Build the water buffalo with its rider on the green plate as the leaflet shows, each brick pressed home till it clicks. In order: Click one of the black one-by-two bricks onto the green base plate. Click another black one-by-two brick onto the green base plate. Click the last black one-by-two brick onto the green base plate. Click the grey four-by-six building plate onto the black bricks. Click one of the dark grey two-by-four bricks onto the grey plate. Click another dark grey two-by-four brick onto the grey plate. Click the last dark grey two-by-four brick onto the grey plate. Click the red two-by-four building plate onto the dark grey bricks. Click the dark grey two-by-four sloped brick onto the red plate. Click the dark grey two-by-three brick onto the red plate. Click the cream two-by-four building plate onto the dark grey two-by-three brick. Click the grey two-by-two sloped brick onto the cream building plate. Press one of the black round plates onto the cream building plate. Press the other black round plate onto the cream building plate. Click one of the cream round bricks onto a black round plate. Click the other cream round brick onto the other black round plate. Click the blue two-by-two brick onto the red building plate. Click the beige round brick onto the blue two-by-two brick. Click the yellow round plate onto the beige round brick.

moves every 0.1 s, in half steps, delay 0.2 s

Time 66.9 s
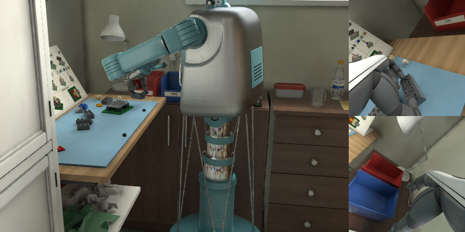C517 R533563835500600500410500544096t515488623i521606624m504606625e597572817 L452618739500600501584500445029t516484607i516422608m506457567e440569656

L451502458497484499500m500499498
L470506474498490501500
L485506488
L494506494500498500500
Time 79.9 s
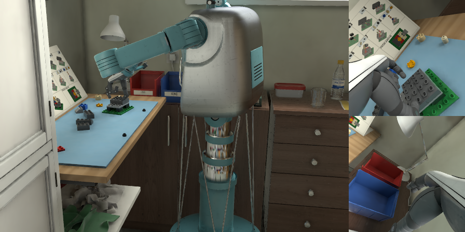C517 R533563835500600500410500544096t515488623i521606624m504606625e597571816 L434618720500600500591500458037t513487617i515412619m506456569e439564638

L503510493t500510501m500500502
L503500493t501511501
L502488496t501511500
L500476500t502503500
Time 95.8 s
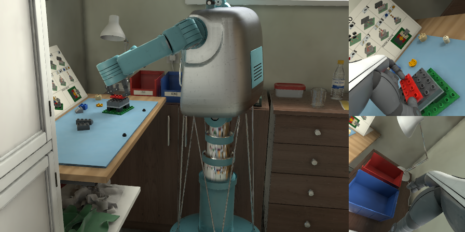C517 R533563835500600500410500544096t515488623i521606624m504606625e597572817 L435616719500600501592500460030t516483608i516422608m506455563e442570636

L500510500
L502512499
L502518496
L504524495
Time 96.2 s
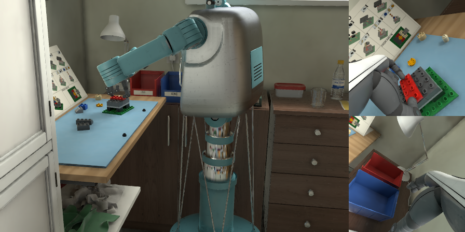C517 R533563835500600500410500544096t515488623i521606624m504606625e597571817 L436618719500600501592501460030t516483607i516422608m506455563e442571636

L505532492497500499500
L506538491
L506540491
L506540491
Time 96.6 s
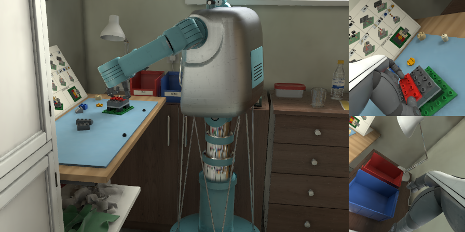C517 R533563835500600500410500544096t515488623i521606624m504606625e597572816 L436619718499600502591502460029t516482606i516420607m506455563e443572635

hold
hold
L501524495
L496512498t501498501i501507500
L497508499t500499500i500502500
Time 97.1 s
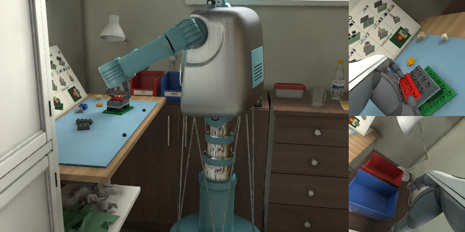C517 R533564835500600500410500544096t515488623i521606624m504606625e597572816 L436619718499600502592502460029t516481606i516419607m506455563e443572635

L499506498t500499500i500499501
L499498498t499500500i499497503
L497490499t499501500i499496504e495488503
L497484502t499503502i499496505
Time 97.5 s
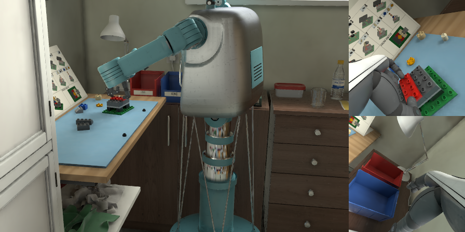C517 R533563835500600500410500544096t515488623i521606624m504606625e597572817 L436619718500600500591500460029t516482606i516420607m506455563e443572636

L498482501
Lt500504504i500501501m500501505
L500496500m500500506
Li500502500m500500506
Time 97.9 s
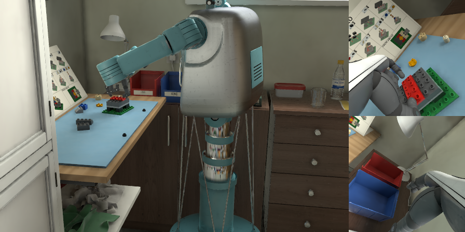C517 R533563835500600500410500544096t515488623i521606624m504606625e597571817 L436616718500600500592500460034t515485608i515416612m506455563e442570636

Lt500501501m500500506
L499500498t500501502i500501501m500501505
L493500488500498500500t500501501
L482500471500494500500m500500502
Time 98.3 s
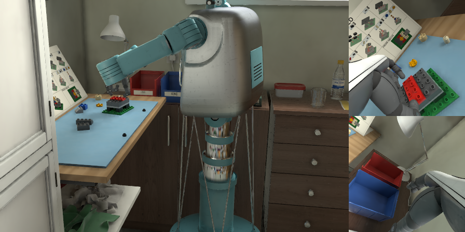C517 R533563835500600500410500544096t515488623i521606624m504606625e597571817 L435616718500600500592500460035t515487611i515418612m506456571e442570636

L467502443500490500500
L452502417500486500500
L439504397500482500500e523466407
L433506386500480500500e529458402
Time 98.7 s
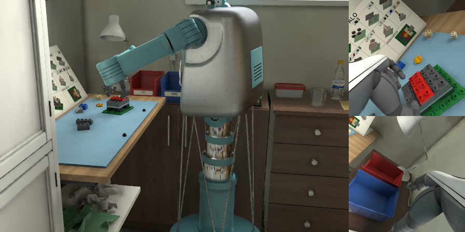C517 R533563836500600500410500544096t515488623i521606624m504606625e597572817 L430616710500600500593500465036t515488612i515418613m506457574e444568625

L430510381500478500500e539460406
L431514383500478500500e542464418
L437522393500482500500e539470437
L446526409500484500500e532476452
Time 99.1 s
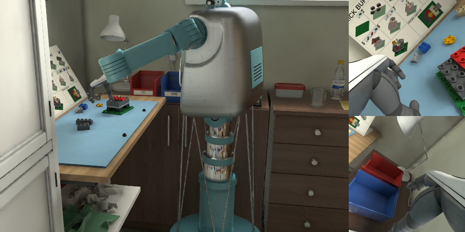C517 R533563835500600500410500544096t515488623i521606624m504606625e597572817 L416617686500600500598500479036t515488612i515418613m506456574e451559606

L463526436500488500500
L478524464
L491518485498496501500
L497510495
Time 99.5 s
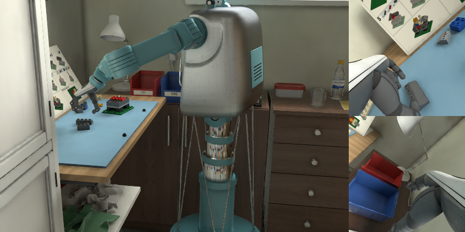C517 R533563835500600500410500544096t515488623i521606624m504606625e597572817 L406622669500600500599500489036t515488612i515418613m506456574e456556599

L500504500
L500502500
hold
hold
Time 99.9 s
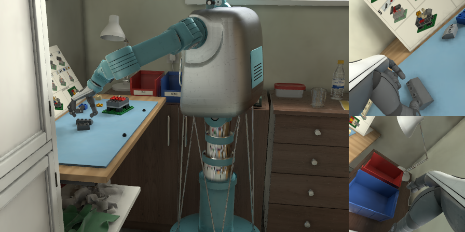C517 R533563835500600500410500544096t515488623i521606624m504606625e597571817 L405624668500600500600500490036t515488612i515418613m506456574e456557599

L503506501502502499500
L505512501502504499500
L504518500
L502518499
L500512500
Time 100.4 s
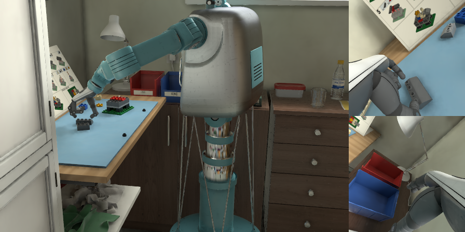C517 R533563835500600500410500544096t515488623i521606624m504606625e597571817 L406626668500600500599500488036t515488612i515418613m506456574e456557599

L500506500
Lt501497496
L500506500t500498500i500501500
Lt500496500i501504499m500500499
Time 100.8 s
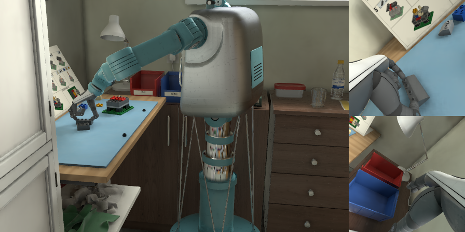C517 R533563835500600500410500544096t515488623i521606624m504606625e597571817 L406628668500600501599500488036t515488612i515418613m506456574e456558599

Li501506499m500500497
Li501505500
Lt500495500m500500497
Lm500500497
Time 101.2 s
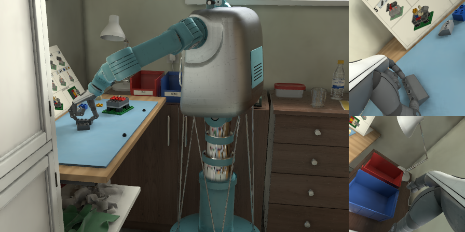C517 R533563835500600500410500544096t515488623i521606624m504606625e597572817 L406628668500600501599500488035t515488611i515418612m506456572e456558599

hold
Lt500494499i501505499m500500497
L500504500
L500488500m500500497
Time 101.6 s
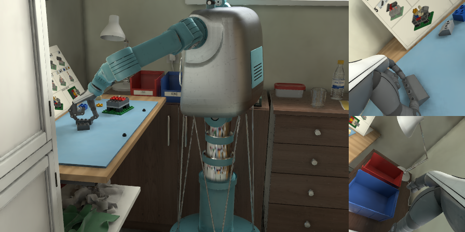C517 R533563835500600500410500544096t515488623i521606624m504606625e597572817 L406628668500600501599500488035t515488611i515419613m506456568e456558599

L503468505
L517444532500506500500m500500497
L533430562500510500500
L548430590500514500500
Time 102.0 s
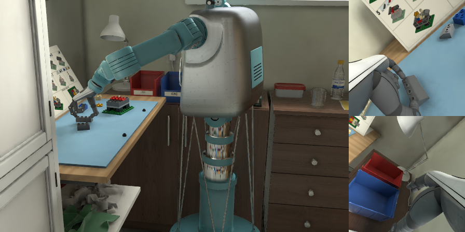C517 R533563835500600500410500544096t515488623i521606624m504606625e597571817 L408622671500600501599500487035t515488611i515418612m506456565e456556599

L556440607499516498500i500506499m500499498e454516563
L564454616499518498500e448518583
L566466619500518500500e449522601
L568478623500518500500e456528612
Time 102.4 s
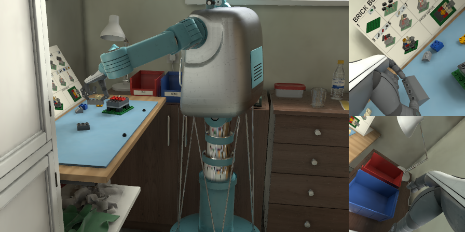C517 R533563835500600500410500544096t515488623i521606624m504606625e597571817 L419609692500600500597500476035t515488611i515418612m506455563e447559612

L567490621500520500500e464528618
L561508611500518500500e479528611
L551522595500514500500e490528595
L536530562500510500500
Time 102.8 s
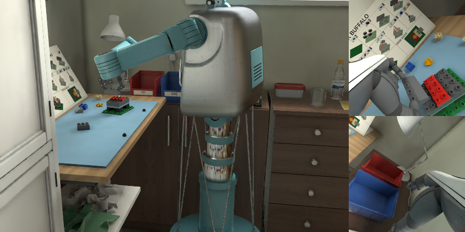C517 R533563836500600500410500544096t515488623i521606624m504606625e597571817 L433607716500600500593500463036t515488611i515418612m506455562e440565635

L519530531
L506522510502502499500
L502512503
L500506500
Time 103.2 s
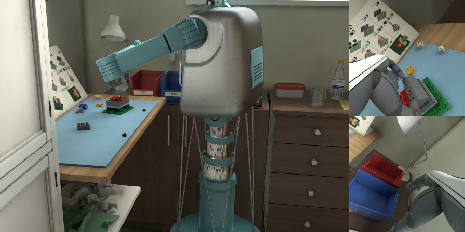C517 R533563835500600500410500544096t515488623i521606624m504606625e597571817 L438612725500600500591500459036t515488611i515418612m506455562e440569644

hold
hold
hold
L498500497512502497500
L498500492519502493500
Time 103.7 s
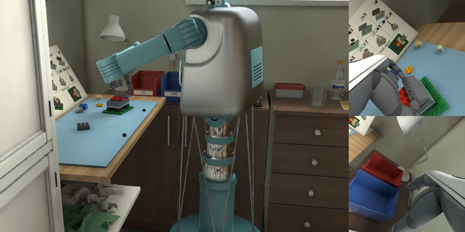C517 R533563835500600500410500544096t515488623i521606624m504606625e597572817 L438613725501600500591500459036t515488611i515418612m506455562e440569644

L498500492516502495500
L498502497
L500504500
L500508500
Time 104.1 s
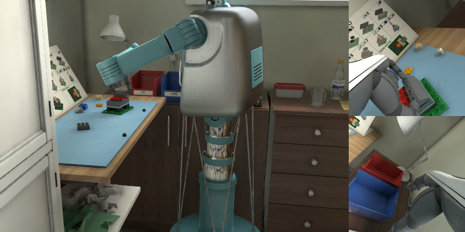C517 R533563835500600500410500544096t515488623i521606624m504606625e597572817 L438613724503599510591501458036t515488611i515418612m506455562e442570637

L502514499497500499500
L503518498496500500500
L505526497494500501500
L505532497491500501500
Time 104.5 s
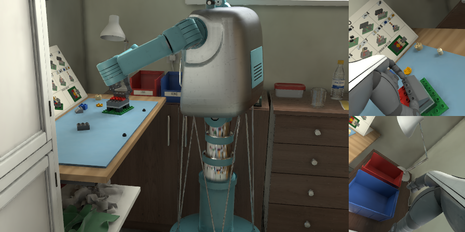C517 R533563835500600500410500544096t515488623i521606624m504606625e597571817 L438614725503599510591501458036t515488611i515418612m506455562e442571638

L507538496491500501500
L507544496490500499500
L507544496
L507542496492500495500t500496501i501507502m500500501
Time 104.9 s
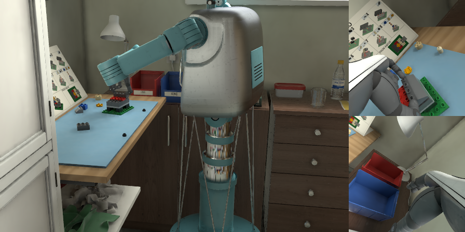C517 R533563835500600500410500544096t515488623i521606624m504606625e597572816 L438615725499600507591503458036t515487610i515417610m506455562e442571640

hold
Li501507502m500500502
L504538495
L501518497502502492500
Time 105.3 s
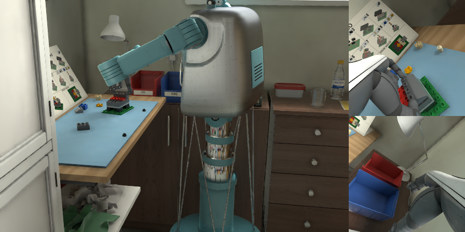C517 R533563835500600500410500544096t515488623i521606624m504606625e597572816 L438615725499600505591504458036t515487609i515416610m506455563e442571640

L498498497509502488500e500490477
L496490498508500490500
L499488498
L501490502t500494499i500506499
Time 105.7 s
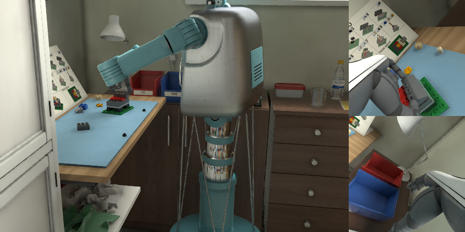C517 R533563835500600500410500544096t515488623i521606624m504606625e597572817 L438614724503600510591501458036t515487611i515418612m506455564e442570637

L501494502
hold
Li501506499m500500499
hold
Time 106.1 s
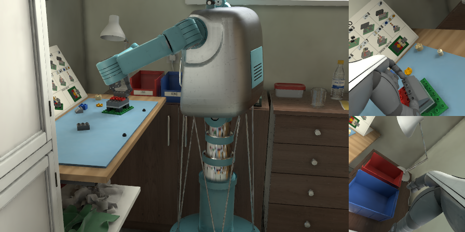C517 R533563835500600500410500544096t515488623i521606624m504606625e597571817 L438612725504599510591501458036t515487611i515418612m506455564e441570637

hold
L499506498
L496510498
L499510498
L500510500
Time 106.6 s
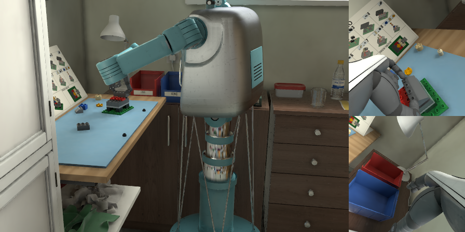C517 R533563835500600500410500544096t515488623i521606624m504606625e597571817 L437613724504599510591501458036t515487611i515418612m506455563e442570637

L502514499498502501500
L502518499496502500500
L503524498494500501500
L506530499491500501500
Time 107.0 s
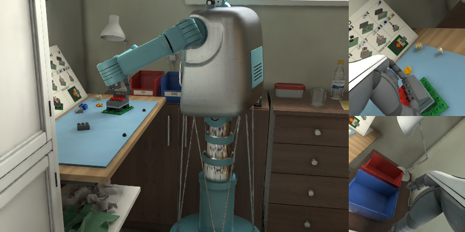C517 R533563835500600500410500544096t515488623i521606624m504606625e597571817 L437614724503600509590501457036t516487610i515418612m506455563e442570637

L508534498491500501500
L508540498490500499500
L508540498492500498500
hold
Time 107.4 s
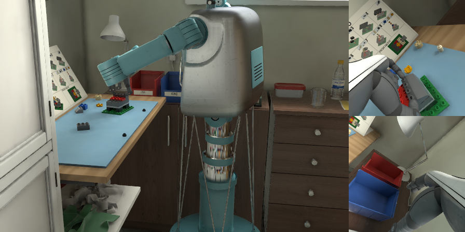C517 R533563835500600500410500544096t515488623i521606624m504606625e597571816 L438616724500600506591503458036t515487609i515416610m506455563e442571639

Lt500496501i501507502
hold
L504534495t500497501i501506501m500500501
L500516496502500492500t500499500i500502500
L496498498510502489500t500500501i500500501m500500499
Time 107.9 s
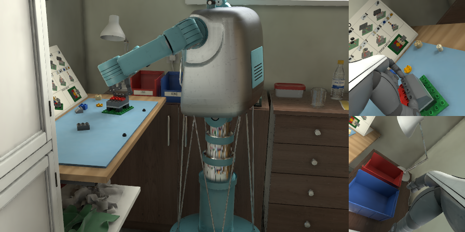C517 R533563835500600500410500544096t515488623i521606624m504606625e597572816 L438616724499600505590503458036t515487609i515416610m506455564e442572640

L496490498509500492500t500502502i500498503m500500499
L497486499502500496500t499503503i500497504
L499480503489500502500t500504505i500497505m500500502e489482523
L496474498481502507500i500500503m500501506e485474533
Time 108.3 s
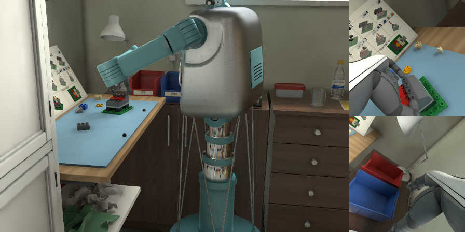C517 R533563835500600500410500544096t515488623i521606624m504606625e597571817 L437614724504599510590501457038t515488611i515414613m506455563e442571637

L482472459484514508500i500502502m500500506e491464470
L467474415492530502500t500497497i500506496m500501509e508454394
L456484386499538498500t501489491i501511492e531448347
L454496378502542499500t500496498i501502500e552444344
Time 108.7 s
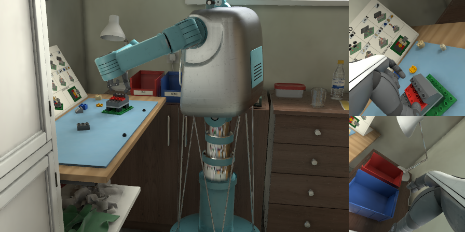C517 R533563836500600500410500544096t515488623i521606624m504606625e597571817 L434609716500600499585500448039t515490614i515416615m506456570e441564630

L453506381500542500500t500497499i501503500m500500499e564442360
L453512381500542500500t500500497i501502497m500500501
L452518379499542498500t500498496i500503495
L455526380499542498500i500502496m500500501
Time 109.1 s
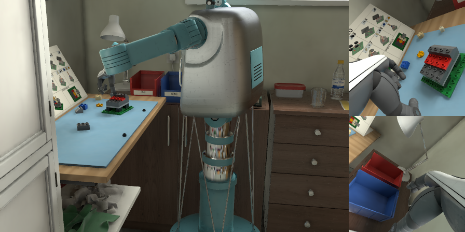C517 R533563836500600500410500544096t515488623i521606624m504606625e597572817 L424609691500600499566500425030t516484610i516422611m506457573e453552601

L454532387502540499500t501497499i500503499
L457538395503538501500t500499499i500502499
L460546405501534502500i500501500
L468554417500532500500t500499500i500501500
